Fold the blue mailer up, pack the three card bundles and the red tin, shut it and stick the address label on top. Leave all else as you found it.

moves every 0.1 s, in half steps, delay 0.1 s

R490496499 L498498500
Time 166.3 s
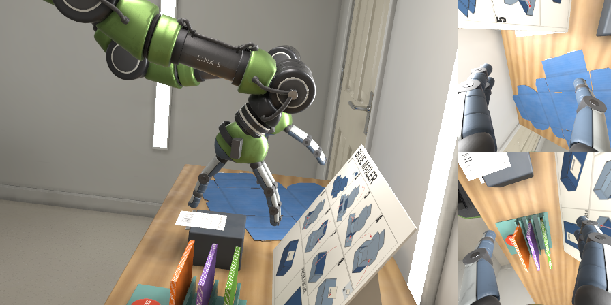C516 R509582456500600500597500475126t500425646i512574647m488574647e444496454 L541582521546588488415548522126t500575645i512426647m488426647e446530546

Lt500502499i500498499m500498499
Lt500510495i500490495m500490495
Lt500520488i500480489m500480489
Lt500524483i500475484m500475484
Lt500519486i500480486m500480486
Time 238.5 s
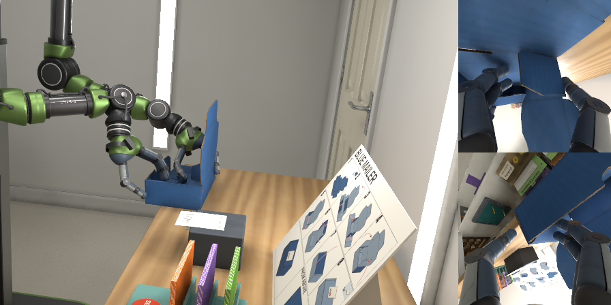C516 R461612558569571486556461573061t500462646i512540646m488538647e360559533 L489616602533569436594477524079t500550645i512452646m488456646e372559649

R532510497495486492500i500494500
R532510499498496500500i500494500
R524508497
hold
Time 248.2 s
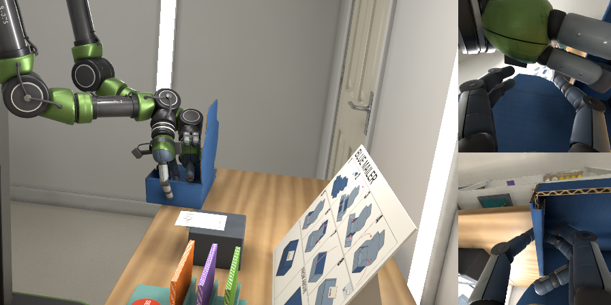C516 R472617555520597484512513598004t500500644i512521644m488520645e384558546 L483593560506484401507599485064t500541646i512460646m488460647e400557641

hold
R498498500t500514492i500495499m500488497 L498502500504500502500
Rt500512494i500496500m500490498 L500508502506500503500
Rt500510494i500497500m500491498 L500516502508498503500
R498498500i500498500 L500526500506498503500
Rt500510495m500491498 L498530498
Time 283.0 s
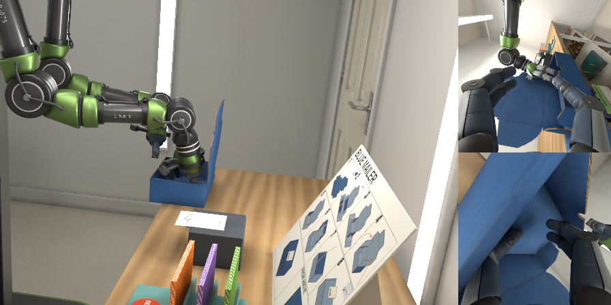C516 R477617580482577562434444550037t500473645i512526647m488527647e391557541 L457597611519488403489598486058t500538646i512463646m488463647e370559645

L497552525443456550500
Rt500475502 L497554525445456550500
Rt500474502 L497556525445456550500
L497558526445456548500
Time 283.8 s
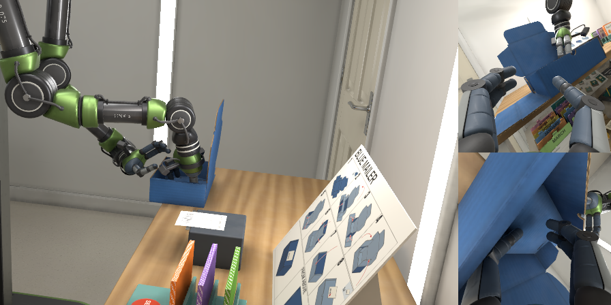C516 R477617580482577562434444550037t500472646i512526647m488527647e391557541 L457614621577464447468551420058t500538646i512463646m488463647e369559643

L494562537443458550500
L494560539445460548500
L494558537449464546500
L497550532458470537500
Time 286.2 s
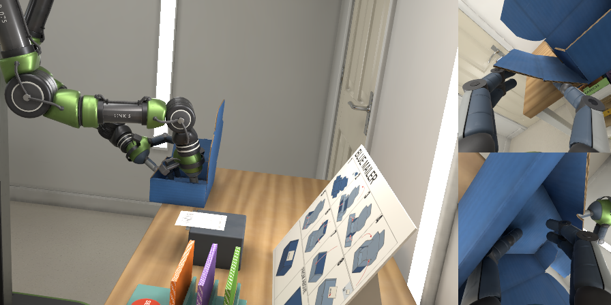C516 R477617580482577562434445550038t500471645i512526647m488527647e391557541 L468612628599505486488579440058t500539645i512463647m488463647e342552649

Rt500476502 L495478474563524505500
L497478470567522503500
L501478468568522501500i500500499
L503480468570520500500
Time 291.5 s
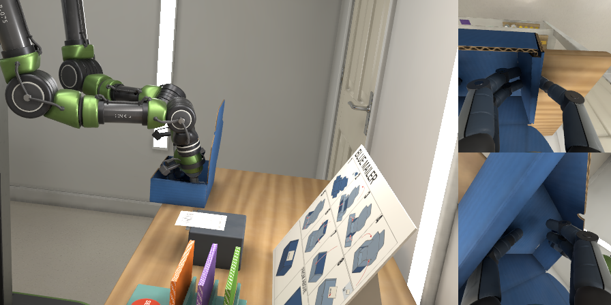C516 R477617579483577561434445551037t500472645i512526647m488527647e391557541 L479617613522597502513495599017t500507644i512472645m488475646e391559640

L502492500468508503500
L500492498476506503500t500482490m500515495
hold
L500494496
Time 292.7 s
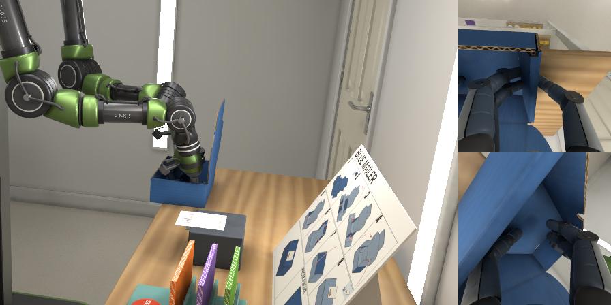C516 R477617579483577561434445551038t500472646i512526647m488527647e391557541 L479617613523597502513494599015t500508644i512474644m488477644e391559640

hold
Lt500478488i500505500m500510498
hold
hold
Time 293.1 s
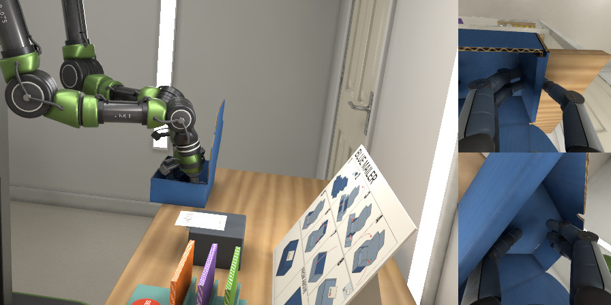C516 R477617579483577561434445551038t500472646i512526647m488527647e391557541 L479616613523597510511487599016t500509645i512474644m488478644e393558638

Rt500477502 L502502500492502501500
L502502502480506502500
L503500506470508505500
L501500506466508506500
L502498504462508506500
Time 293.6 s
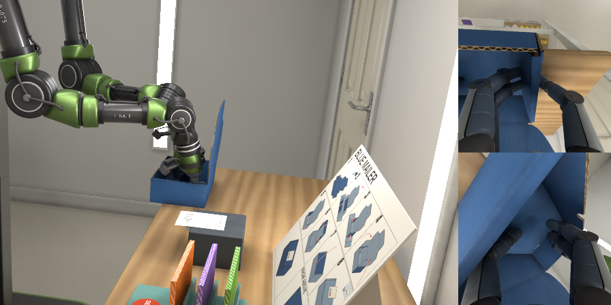C516 R477617579483577561434445551038t500472646i512526647m488527647e391557541 L479617613522598500514497599016t500508645i512473645m488477644e391559640

L500496502464508504500i500508498m500513497
Rt500478502 L500496500474506503500
hold
Lt500482490i500509498m500514496
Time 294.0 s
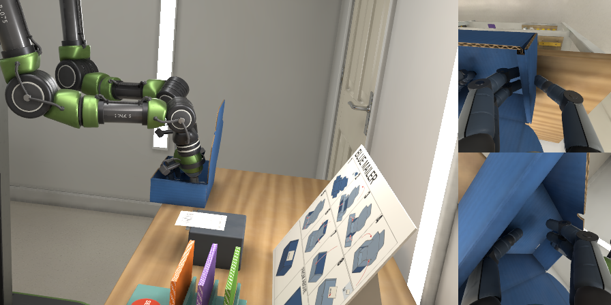C516 R477617579483577561434445551038t500472646i512526647m488527647e390557541 L479617614519596481518516597015t500506644i512472646m488476646e387559644

hold
L499496494512498497500
L499496492526494495500
L499498488538492494500
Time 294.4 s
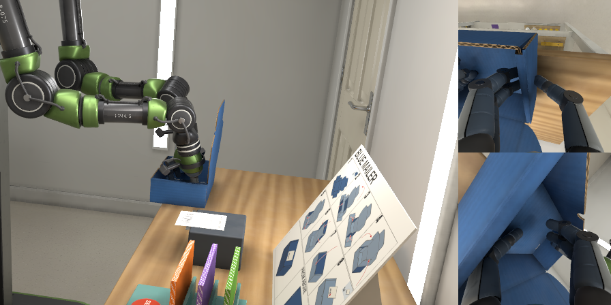C516 R477617579483577561434445551038t500472646i512526647m488527647e390557541 L479617614519596480518517597014t500506644i512473646m488476646e387559644

L498500486542490493500
L498502486538492494500
L499502488530494495500
Rt500478501 L501504492520496498500
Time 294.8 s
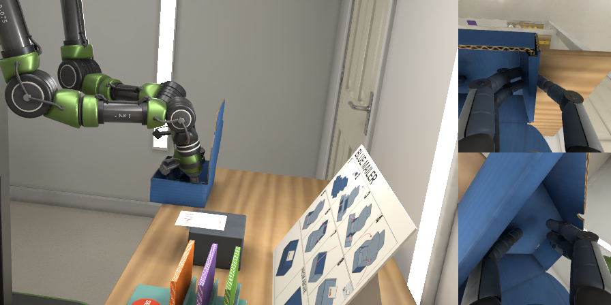C516 R477617579483577561434445551038t500472646i512526647m488527647e391557541 L479617613523597502513495599015t500508645i512474645m488477645e391559640

Lt500479487i500505499m500511497
hold
hold
hold
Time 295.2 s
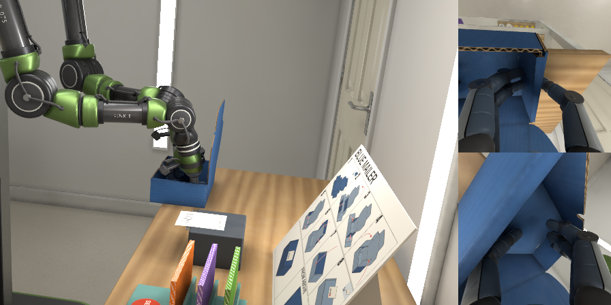C516 R477617580483577561434445551038t500471645i512526647m488527647e391557541 L479616613523597510512487599015t500509645i512475644m488478644e393558638

L500504500490502501500
L500502502478506502500
Rt500479502 L501500506466508506500
L501500506462510506500
L502498504458510507500
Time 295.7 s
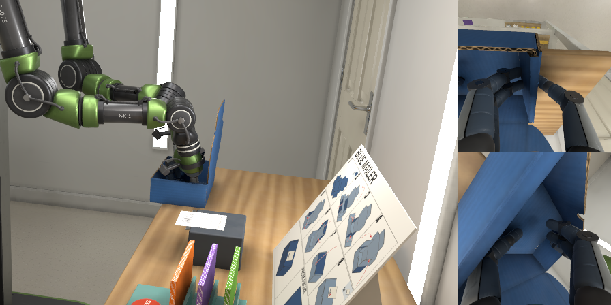C516 R477617579483577561434445551038t500472645i512526647m488527647e391557541 L479617613522598499514498599015t500507644i512474644m488477645e391559640

L500496502460508504500
L500494498470506503500t500482490i500508499
L500494496m500513496
Lt500483491i500508498m500514496
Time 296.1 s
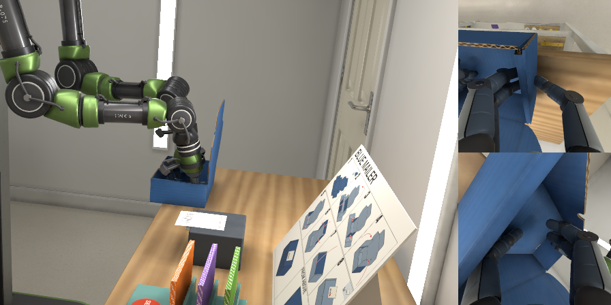C516 R477617579483577561434445551038t500472645i512526647m488527647e390557541 L479617614518596477518519596014t500506643i512473645m488476645e387559644

L501494494500500498500
L501494494516498496500m500513496
L499496492530494495500
L499496488542490493500
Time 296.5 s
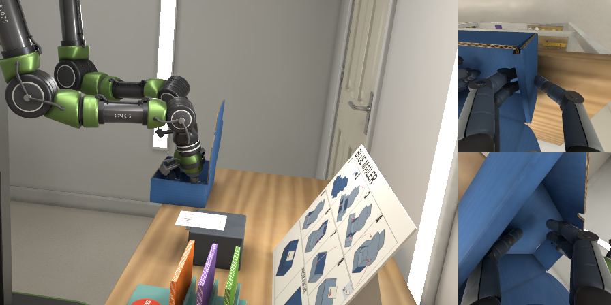C516 R477617579483577561434445551038t500472645i512526647m488527647e390557541 L479617614518596477519520596013t500506643i512474645m488477646e387559644

L498498486546488493500
L498500486542490493500
L501502488534494494500t500481489i500506499m500511497
hold
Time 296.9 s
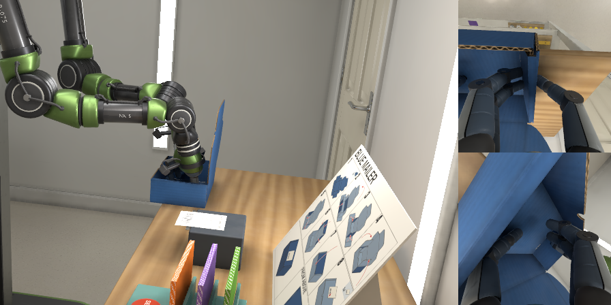C516 R477617579483577561434445551038t500472645i512526647m488527647e391557541 L479616613522597501513496599014t500507644i512475644m488478645e391559640

L501504494512498499500
Rt500479502
hold
Lt500479488i500504500m500509499
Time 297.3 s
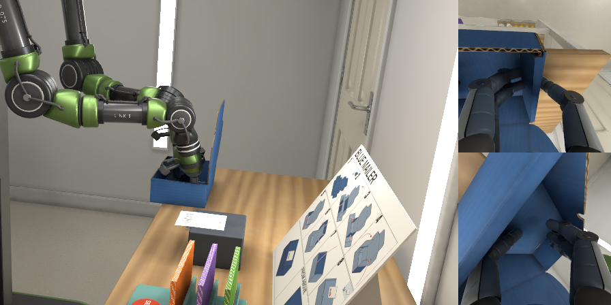C516 R477617579483577561434445551038t500472645i512526647m488527647e391557541 L479616613524597510512487598014t500508644i512475644m488478644e393558638

hold
Rt500480502
hold
Lt500485492i500500501m500505500
Lt500488494i500497501m500502500
L502506496502500502500t500491495i500496501m500500501
L501510494504500504500t500493497i500496501m500499501
L501512492505498506500t500494498i500496501
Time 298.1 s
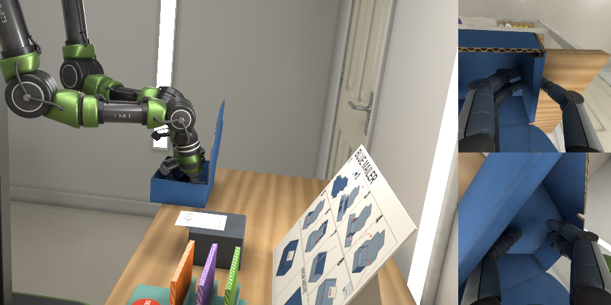C516 R477617579483577561434445551038t500472645i512526647m488527647e391557541 L479617613524597510512487598016t500508644i512472645m488476645e393558638

L501514492507498507500t500495499i500499501m500500501
L501514492505500508500t500496498i500499500m500499500
L499510494505500506500t500495498m500499501
Lt500495498i500499500
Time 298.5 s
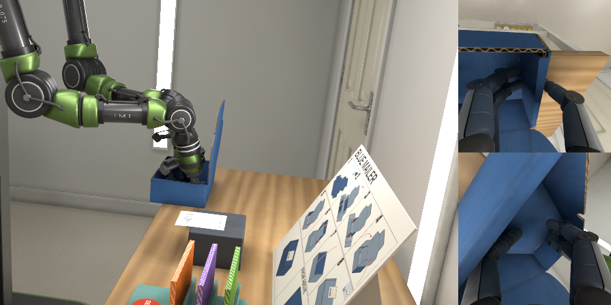C516 R477617579483577561434445551038t500472645i512526647m488527647e391557541 L479618612520597514511484598021t500510645i512469646m488474646e396558636

L500504496t500495498
hold
Li500499500
Lt500493497i500501500m500502499
Rt500481503 L500504498t500486494i500507499m500508498
L500504500t500479489i500513497m500514496
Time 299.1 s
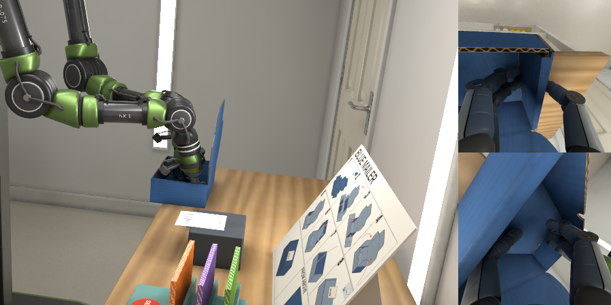C516 R477617579483577561434445551038t500472645i512526647m488527647e391557541 L479619612519597515511483598022t500510645i512468646m488473647e396557635

Lt500478488i500513497m500515496
L500502502498500500500t500477488i500513497m500517496
Rt500480502 L500502500492502501500m500515496
L500502500484502502500
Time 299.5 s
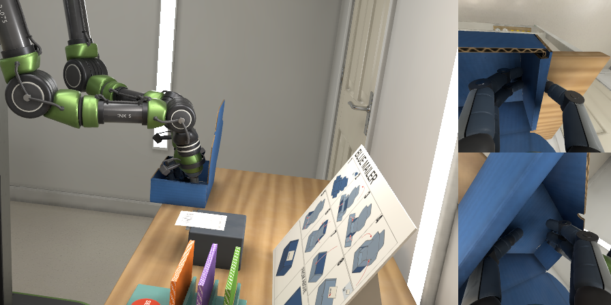C516 R477617579483577561434445551037t500472646i512526647m488527647e391557541 L479619613519597515511483598014t500507644i512475645m488477646e396557636

L500500500476504503500i500507498
L500502500468506505500t500482490
L500502500464508506500i500504499m500509497
L500502500462508506500t500484491
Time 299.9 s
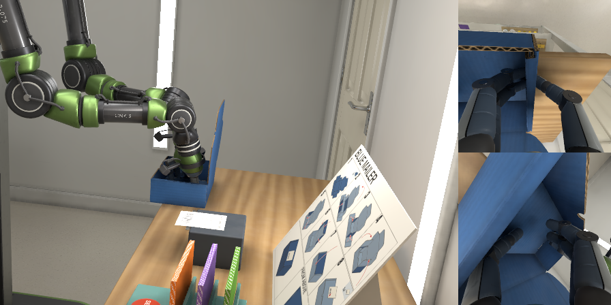C516 R477617579483577561434445551037t500472646i512526647m488527647e391557541 L479619614518598503513494599006t500503642i512479644m488481645e394558639

L500502500462506504500
Rt500480501 L500502500464506504500t500486492i500505498
L500502498468506503500t500487493
L500502498472506503500i500506498
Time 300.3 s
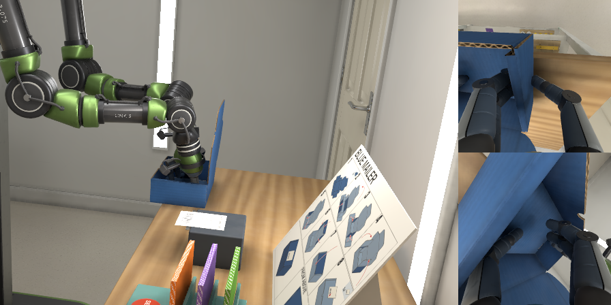C516 R477617579483577561434445551037t500472646i512526647m488527647e390557541 L479620614514597482517515597004t500501641i512479645m488481645e390559642

hold
Rt500479502 L498500496490502501500t500488494m500510496
L497498494i500507497
Lt500489495
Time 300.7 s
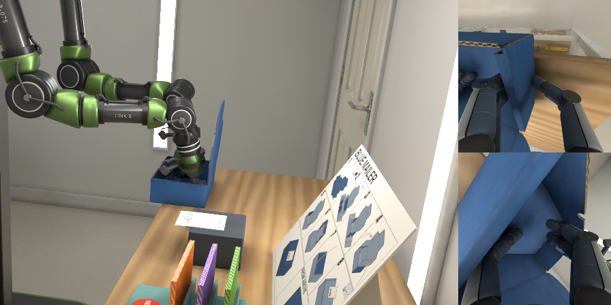C516 R477617579483577561434445551037t500472645i512526647m488527647e390557541 L479620615512595471519527595004t500501641i512479645m488481646e389559644

hold
hold
Rt500470500i500508500m500508500 L497498492506498499500
Rt500463498i500513500m500513500 L497498490512498499500
Rt500461497 L497498488522496496500
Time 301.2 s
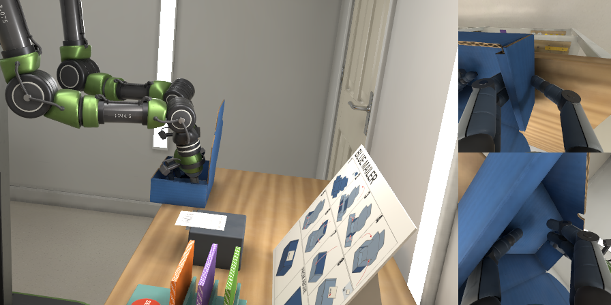C516 R477617579483577561434445551041t500471645i512529647m488530647e391557541 L479620615513595472518525595004t500501642i512479644m488481646e389559644

R496514500t500460497 L499498488528496495500t500489495
R498502500t500462497 L498498486534494496500t500486494i500512496m500514495
R496488500502502504500t500464497 L498500486538494496500
R501478506511508505500t500466496 L498500486536494496500
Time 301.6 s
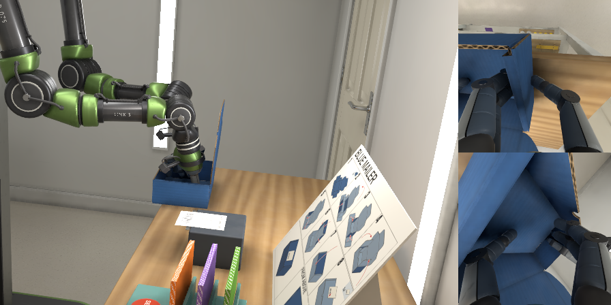C516 R477615580483577561434445551062t500460645i512539647m488539647e390557541 L479619614516598488516509598004t500501642i512478644m488481645e391559642

R503472512521518508500t500471496 L499500488532494495500
R510466517536530514500t500480497 L497502492526496497500
R516460520548542519500t500491499 L497502494518498498500i500512496
R524456518559550524500t500502501 L498502496512498499500
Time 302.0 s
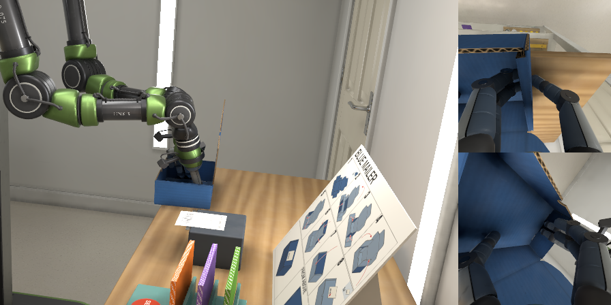C516 R478610582487568572442436550090t500432643i512539647m488539647e389557541 L479619612518598506513492599004t500501643i512479644m488481645e394558638

R530454515561554528500t500519503
R532458519564554531500t500525503
R535460524564550535500t500522502
R536460538566548537500t500513500 L498504500
